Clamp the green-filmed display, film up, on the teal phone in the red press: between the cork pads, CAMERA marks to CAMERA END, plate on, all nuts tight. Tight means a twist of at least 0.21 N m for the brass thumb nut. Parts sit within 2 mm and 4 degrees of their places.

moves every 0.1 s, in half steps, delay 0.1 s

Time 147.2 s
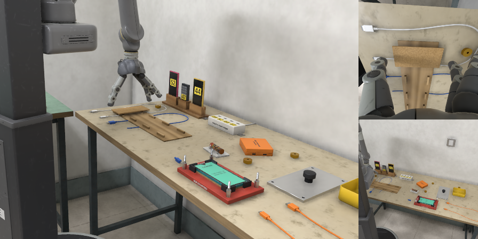C517 R454598636501600501582499557152t500408676i530625657m500591678r470624657e437433616

R500534500
R500524500
R499516498
R500508500
R500502500
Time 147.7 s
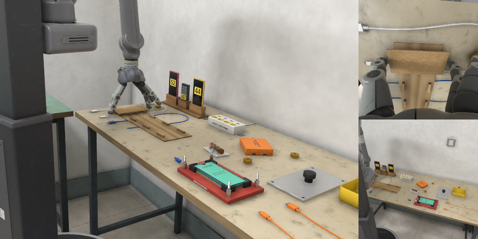C517 R454606636501600500582499558152t500408676i530625657m500591678r470624657e441440619

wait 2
Rt500505500m500495500
hold
Rt500505500
Rt500504500m500496500
Rt500504500
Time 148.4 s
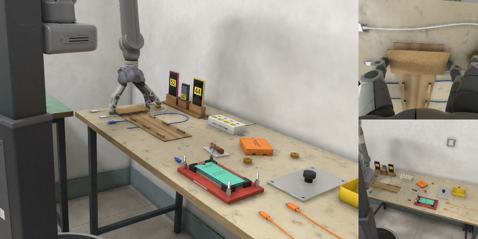C517 R454606636501600501582499558149t500413676i530625657m500586678r470624657e441440619

Rt500501500m500501500
Rt500502501i500499501m500496502r500499501
Rt500505502i500496504m500489503r500494505
Rt500507503i500493506m500485504r500493506
Ri500492507m500487503r500493506
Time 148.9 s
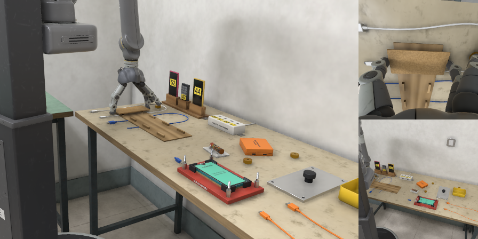C517 R454606636501600501582499558146t500414676i530623659m500583679r470622660e441440619

R500496500t500509503i500492506r500492506
R500490500t500509502i500492506r500492506
R500484500i500492506r500492506
R500482500i500492505r500492505
R500474500t500508502r500492505
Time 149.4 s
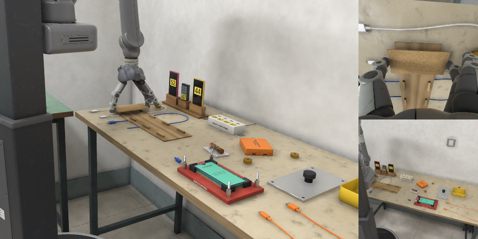C517 R454603636501600501582499558145t500415676i530611668m500583679r470611668e440438619

R500460500
R499446498i500495503r500494503
R502436499i500494503
R500436500
R500440500i500496502r500496502
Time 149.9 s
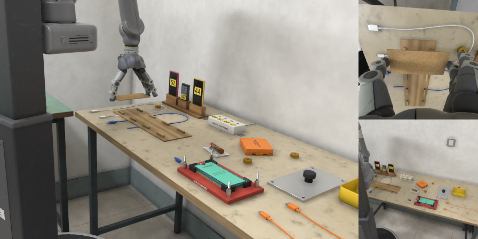C517 R454590637501600501582499558145t500415676i530601674m500583679r470601674e435428613

R499458498i500496502r500496502
R500482500
hold
R501500502i500498501r500497501
hold
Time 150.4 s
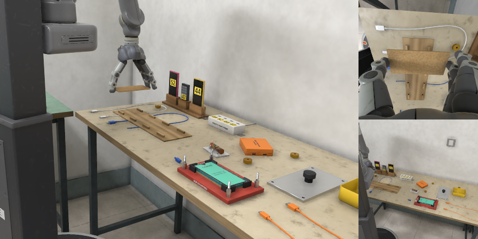C517 R454582636501600501582499558145t500415676i530597676m500583679r470597676e431421608

B500500498
B500500493
B500500486
B500500478
R501500498 B500500471
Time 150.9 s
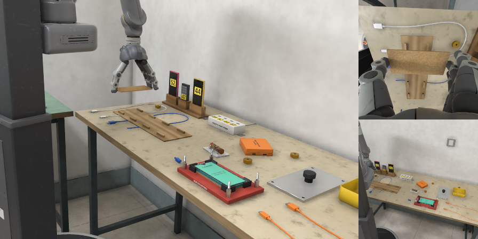C517 R457582635501600501583499555145t500415676i530596676m500583679r470594676e432421607

B500500464
B500500457
R502500499 B500500451
B500500445
B500500440
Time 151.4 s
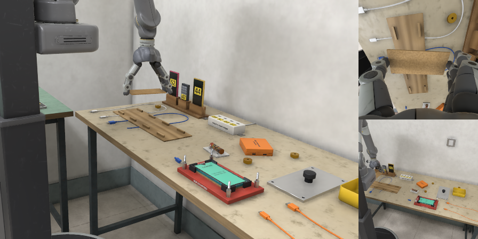C517 R473582624501600500591499541145t500415676i530596676m500583679r470594676e443421601

B500500436
B500500431
B500500427
B500500424
B500500422
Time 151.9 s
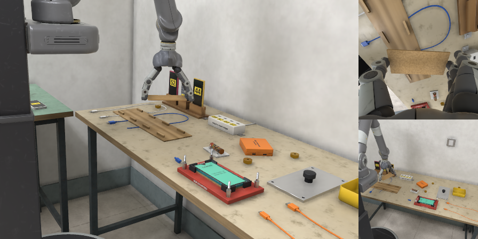C517 R495582601501600500599499516145t500415676i530596676m500583679r470594676e459421588

B500500420
B500500418
B500500418
B500500419
B500500419
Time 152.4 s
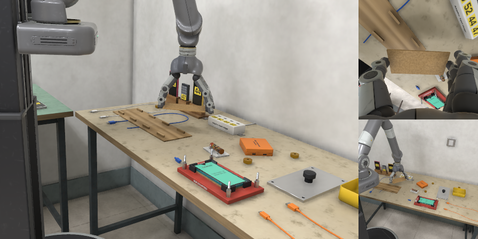C517 R511582567501600500599499485145t500415676i530596676m500583679r470594676e474421566

B500500421
B500500423
B500500426
B500500430
B500500434
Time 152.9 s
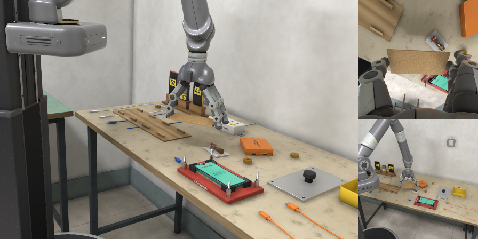C517 R517582532501600500590499456145t500415676i530596676m500583679r470594676e480421541

B500500438
B500500443
B500500450
B500500456
B500500462
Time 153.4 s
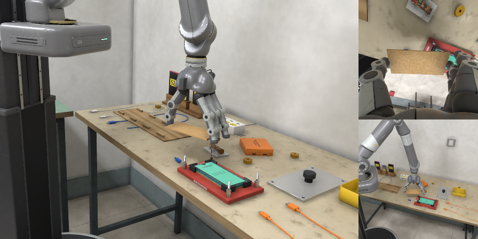C517 R514582506501600500578499438145t500415676i530596676m500583679r470594676e481421522

B500500468
B500500476
R501500502 B500500483
B500500490
B503500497
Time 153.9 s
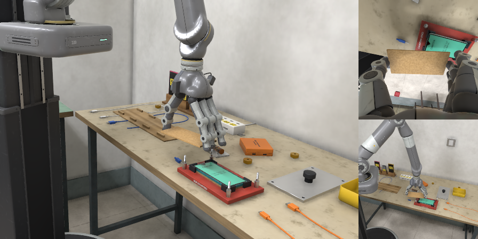C517 R511582495501600500572499430145t500415676i530596676m500583679r470594676e479421513

B513500501
B529500501
R504502499 B542500501
B546500501
B542500501
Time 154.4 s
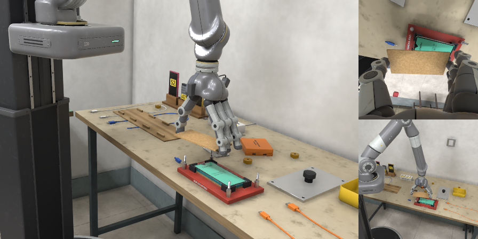C517 R523583488501600499572499430145t500415676i530596676m500583679r470594676e489421507

B531500501
B515500500
hold
hold
hold
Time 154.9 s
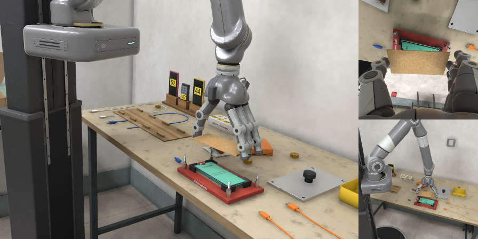C517 R533582484501600500572499430145t500415676i530596676m500583679r470594676e501421501

hold
hold
hold
hold
hold
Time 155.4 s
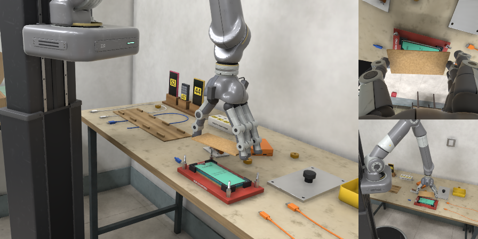C517 R533582484501600499572499430145t500415676i530596676m500583679r470594676e501421501

R501502498500508500500
R501506496500516500500
R502520493500522500500
R504536491500524500500
R502544493500516500500
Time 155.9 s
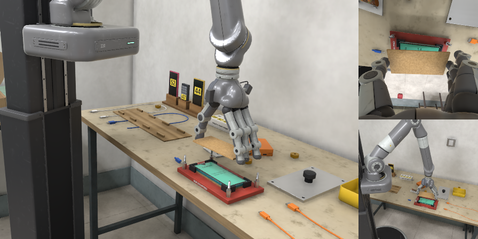C517 R533586482501600499562499421145t500415676i530596676m500583679r470594676e503423501

R499542498500508500500
R500524500
R500506500
hold
hold
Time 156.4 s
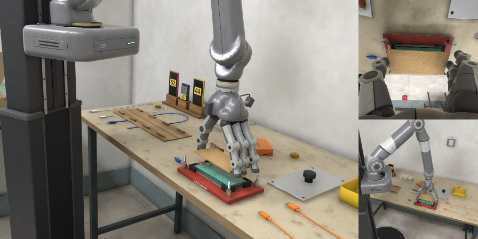C517 R534593482500600499557499418145t500415676i530596676m500583679r470594676e508429498

R500518500
R500536500500498500500
R500536500
R500526500
R500516500
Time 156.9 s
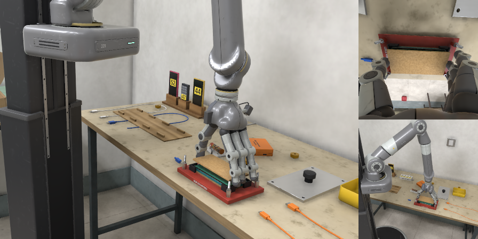C517 R534599482500600500558500418145t500415676i530596676m500583679r470594676e511434496

R500512500
R500510500
R500510500
R500506500
hold
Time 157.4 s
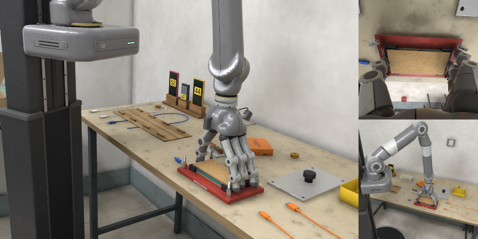C517 R534603482500600499558499418145t500415676i530596676m500583679r470594676e513437495

hold
Rt500506502m500492502
Rt500502501m500497501
Rt500499500m500501500
Rt500498500m500502500
Rt500497500m500503500
Rt500496500m500503500
Rt500496500i500507497m500503500r500507497
Rt500497500i500516491m500502500r500517491
Ri500517490m500502500r500517491
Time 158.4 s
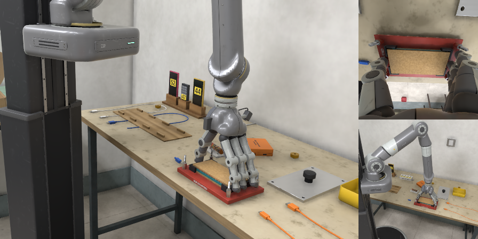C517 R534603482500600499558499418152t500409676i530600675m500589678r470598675e513437495

Rt500499500i500513491r500516490
Ri500512491r500514490
Ri500511491r500511491
R500496500i500509492r500509493
R500484500
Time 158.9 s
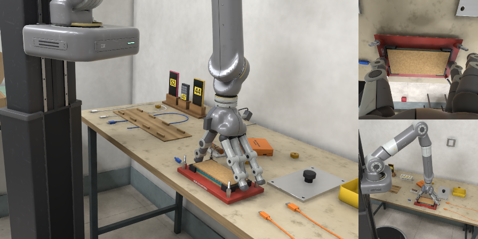C517 R534602482500600499558499418152t500407676i530620661m500590678r470621661e513437495

R498468501i500503497r500505496
R498456501r500502498
R500452500
R500470500
Rr500503497
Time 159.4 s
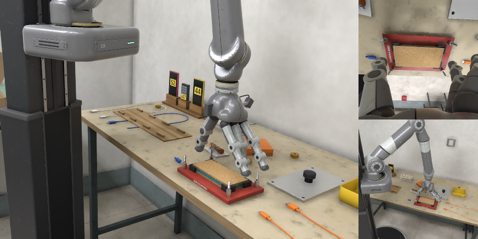C517 R534593482501600499558499418152t500407676i530624657m500590678r470622659e508430498

hold
hold
R510480499500492500500t500504500m500496500r500503497
R525460500500482500500t500512500m500488500
R552458502500464500500
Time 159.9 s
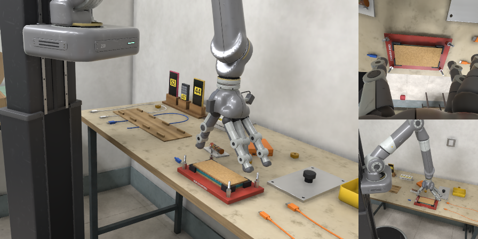C517 R535589482501600500561499421152t500410676i530624657m500588679r470622659e507428499

R580468505500444500500t500510499m500490499
R603478505499428498500t500508499m500490499r500503497
R614486507499420498500t500507500m500489500
R615494504500420500500t500507500m500488500
R618500506499418498500t500507500m500488500
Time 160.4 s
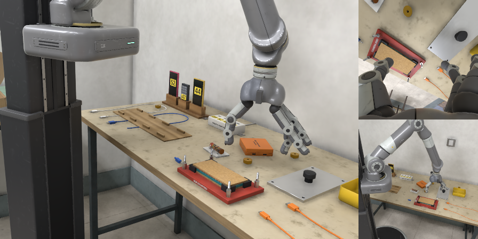C517 R561582483501600500596499472122t500424676i530624657m500570678r470621660e508429500

R616506506499418498500t500507500m500488500
R613510505501420498500t500507500m500488500
R603518505501428498500t500508500m500488500
R586526504501440496500t500509500m500488500
R557532503501460496500t500509500m500488500
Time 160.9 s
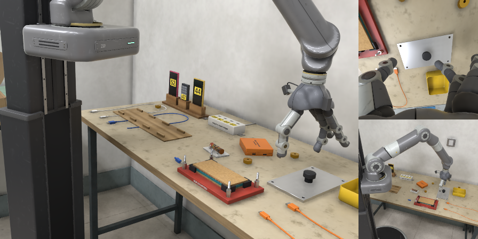C517 R591586484501600501589499545094t500434676i530624657m500552678r470621660e518447493

R532532502501480498500t500510500m500488500
R513520501499492498500t500510500m500488500
Rt500510500m500489500
R500498500t500509500m500495500
Rt500511500m500496500
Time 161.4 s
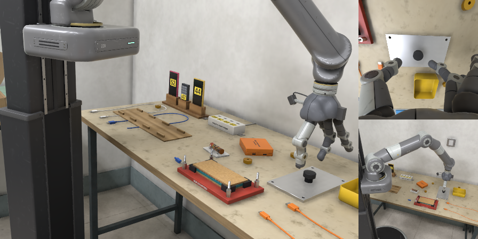C517 R597591485501600502582498558064t500447676i530624657m500535678r470621660e522457491

Rt500512500
Rt500512500
Rt500503500m500498500
Rt500503499i500498502m500494499r500503498
Rt500505499i500501500m500501500r500504496
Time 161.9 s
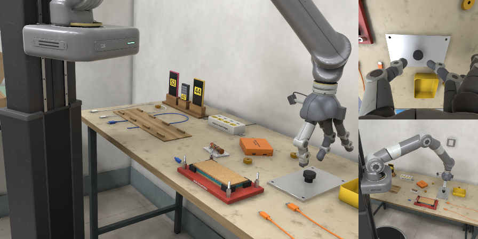C517 R597591485502600502582498557049t500459676i530624657m500532678r470621660e522457491

Rt500504499i500500501m500498499r500503497
R500502500t500507499i500496504m500495499r500498501
R499516502500498500500t500501500i500499500m500501500r500501499
R499530504t500502501m500503501
R499540504500498500500t500501501i500503497
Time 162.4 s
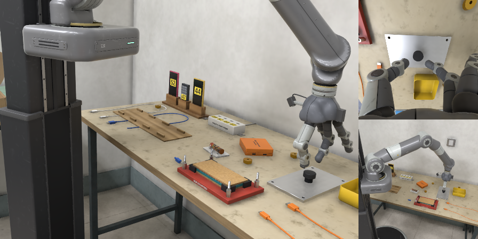C517 R597593485502600502581498558041t500465675i530621660m500529677r470623658e522458491

R499540504t500501500i500505496
R499530502
R500520500
R500514500
R500512500
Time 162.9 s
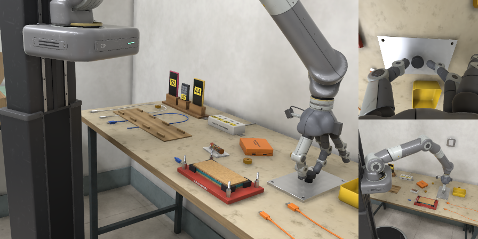C517 R597602486501600502581498559043t500465676i530625657m500532678r470624657e524465491

R500506500
hold
hold
hold
Rt500504500m500495500
Rt500512500m500488500
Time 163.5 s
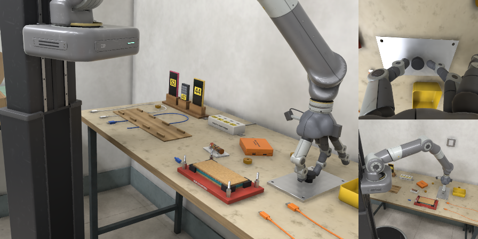C517 R597603486502600502581498559043t500465676i530625657m500532678r470624657e524466491

Rm500487500
Rt500511500m500494500
Rt500504499i500499501m500493498
Rt500512495i500496504m500479491r500495505
Rt500520491i500493506m500466484r500493506
Rt500523490i500491507m500463482r500493506
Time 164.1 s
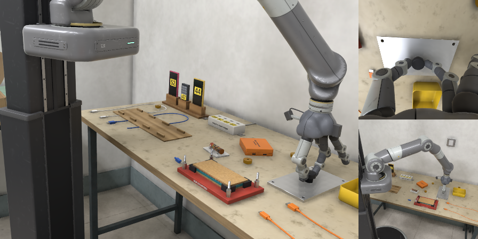C517 R597603486502600502581498559029t500472676i530624657m500525679r470624658e524466491

R500498500t500524490i500490508m500463482r500490508
R500490500i500493505r500493505
R500482500t500523491i500496502r500495503
R500474500i500498502r500497502
R498466499i500495503
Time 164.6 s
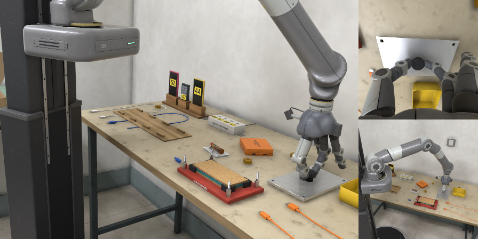C517 R597602486502600502581498559027t500473676i530609669m500524678r470608670e524465491

R499448498i500493504
R499432498
R487424499500508500500
R471426500500520500500i500496502
R449440497500536500500
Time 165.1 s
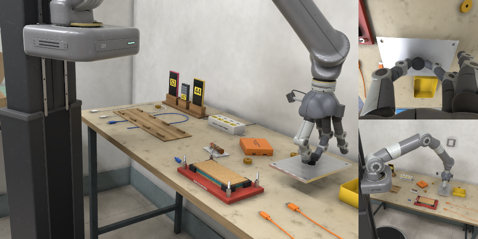C517 R596588486502600502582497557027t500473676i530602673m500524678r470606672e520453492

R431460496501548502500i500496502
R422478494501554502500e471442522
R424486494501556502500
R422492496501556502500i500497501
R422494496500556500500
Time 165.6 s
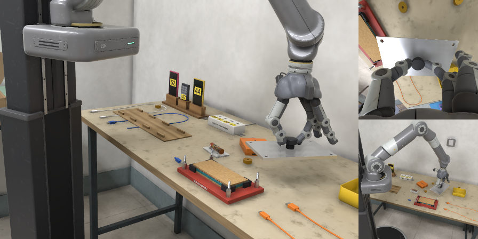C517 R578578484503600501599497515027t500473676i530598675m500524678r470606672e511435496

R422496494501554502500
R422496494501554502500
R422498496499554502500
R422500496499554502500
R424502496501556502500
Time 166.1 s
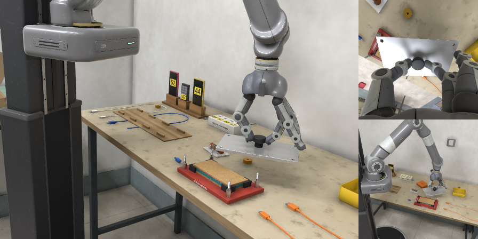C517 R556578483503600499592497462027t500473676i530595676m500524678r470606672e505425501

R424508494501554502500
R430514494500548500500
R439522496499542502500
R458528497499530502500
R477530500500516500500
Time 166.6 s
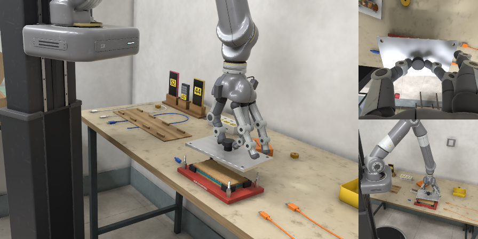C517 R537582482501600498563498423027t500473676i530595676m500524678r470606672e502422503

R490518501500506500500
hold
hold
R500496500
R499498498
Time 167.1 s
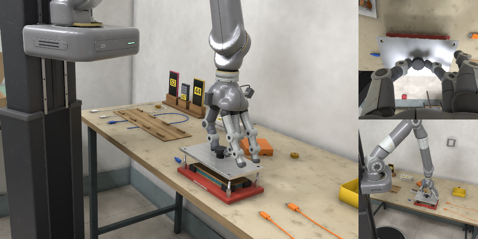C517 R533587482501600498557498418027t500473676i530595676m500524678r470606672e504424501

R499502498
R500506500499500498500
R500508500499498496500
R500506500
R500506500
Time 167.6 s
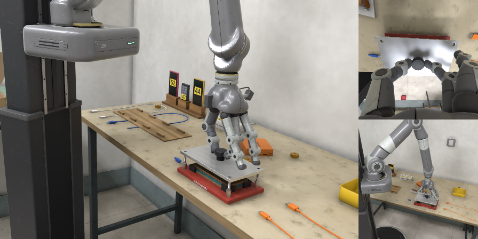C517 R534588482502600497558497419027t500473676i530595676m500524678r470606672e505426500

R500506500
R498508501
R498508501
R500506500
R500506500
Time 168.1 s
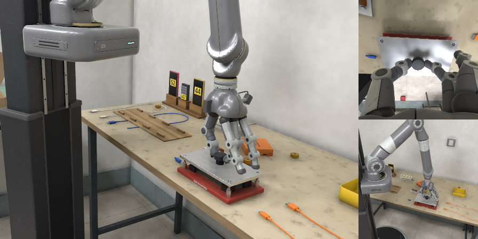C517 R533591482503600498558496419027t500473676i530595676m500524678r470606672e506428499

R500508500
R500508500
R498506501
R498506501
R500506500
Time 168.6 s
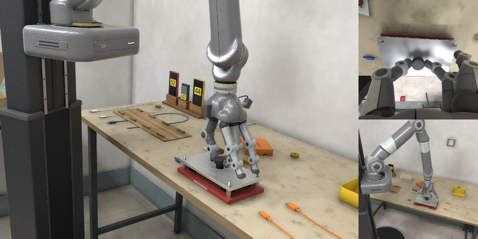C517 R534594482503600498558496419027t500473676i530595676m500524678r470606672e508430497

hold
hold
R500496500
hold
R500498500
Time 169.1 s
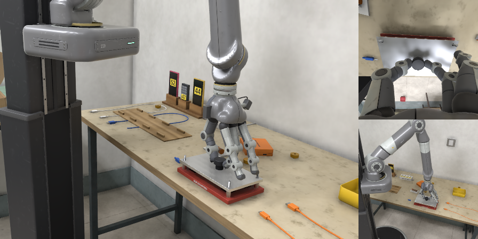C517 R534595482503600498558497419027t500473675i530595676m500524678r470606672e508431497

hold
hold
R500502500t500513496i500499500m500478492r500501499
Rt500501500i500499500m500498500r500501500
R499502498t500499500i500501500m500501500
Rt500497500i500501500m500502500r500502499
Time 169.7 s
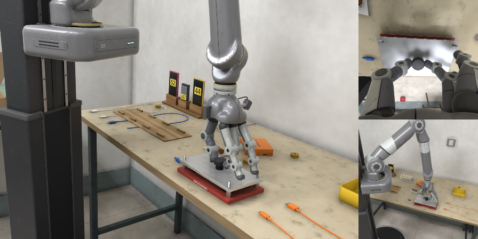C517 R534595482503600498558496419029t500472676i530594676m500525679r470605672e509431497

Rt500497500m500503500
R500502500t500493500i500506497m500507500r500505497
Rt500493500i500517490r500511492
Rt500496500i500522486r500513490
Ri500518488
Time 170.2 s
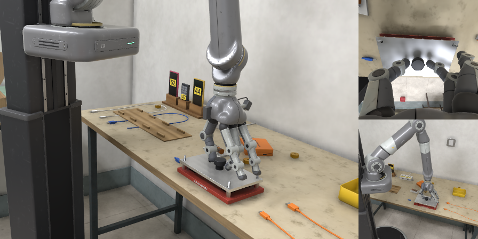C517 R534595482503600497558496419043t500465676i530605671m500532679r470612667e509431497

Ri500513491r500509493
Ri500508493r500509492
Ri500505496r500509492
R500494500i500502498r500505496
R500486500i500505496r500505496
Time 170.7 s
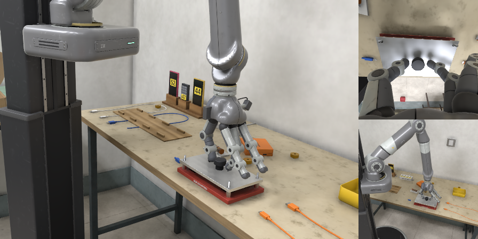C517 R534595482503600497558496419045t500465676i530621660m500533679r470621661e509431497

R500476500i500504496
R498470501i500503497
R498474501i500501499
R500486500r500502498
hold
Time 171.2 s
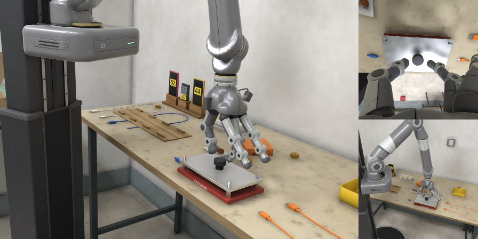C517 R533589482503600497558496419045t500465676i530625656m500533679r470623659e505426499

hold
hold
Rt500493503i500496504m500507502r500499501
Rt500475506i500486511m500521504r500491507
Rt500458504i500477517m500541503r500479515
Rt500453499i500470518m500544499r500471517
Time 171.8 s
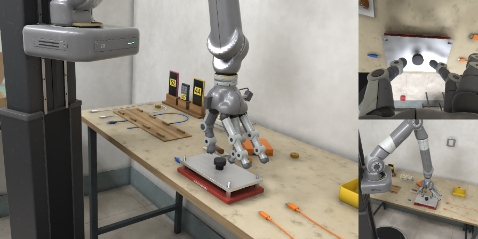C517 R534589482503600497558496419069t500453680i530618663m500545682r470618663e505426500

Rt500462495i500478512m500538496r500476513
Ri500486506m500521495
Rt500488496m500510497
hold
R500498500t500501498i500496500m500498499r500496500
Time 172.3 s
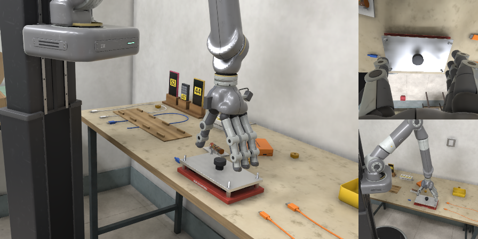C517 R534589482503600497558496419152t500409677i530591678m500589678r470591678e505426500

R500490500t500511499i500488500m500489500r500488500
R500478500i500488500m500489500
R500472500t500510499i500489499m500489499r500490499
R500470500t500508499i500489499m500489499r500490499
R500480500t500507500i500489500m500489500r500489500
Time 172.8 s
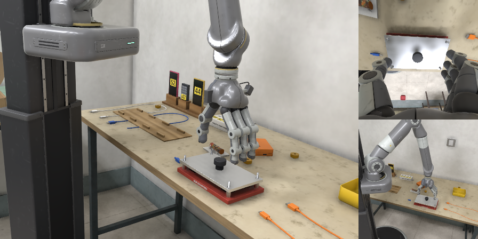C517 R534584482503600497558496419132t500420676i530576678m500576678r470577678e503423501

Rt500506500i500487500m500488500r500488500
Rt500507500i500487500m500487500r500488500
Rt500507500i500488500m500488500r500488500
Rt500508500i500488500m500488500r500488500
Rt500509499i500487500m500488500r500488500
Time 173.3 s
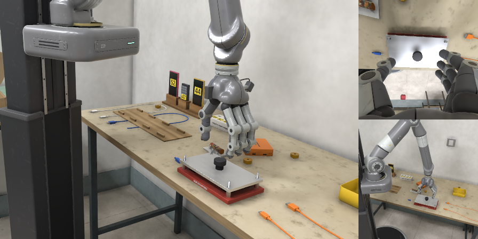C517 R534582482503600497558496419105t500430676i530558678m500558678r470559678e501421502

Rt500510500i500488500m500488500r500488500
Rt500511500i500488500m500488500r500488500
Rt500511500i500488500m500488500r500488500 B506500500
Rt500511500i500488500m500488500r500488500 B519500500
Rt500510500i500488500m500488500r500488500 B535500500
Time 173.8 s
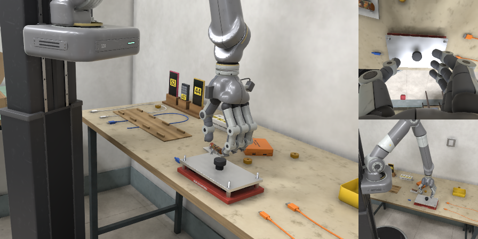C517 R535582481503600497558496419074t500443676i530540678m500540678r470542678e502421502

Rt500512500i500495500m500495500r500495500 B547500500
R503502497t500512500i500496500m500495500r500495500 B553500500
Rt500512500i500498500r500496500 B553500501
Rt500512500 B549500501
Rt500502500r500499500 B540500500
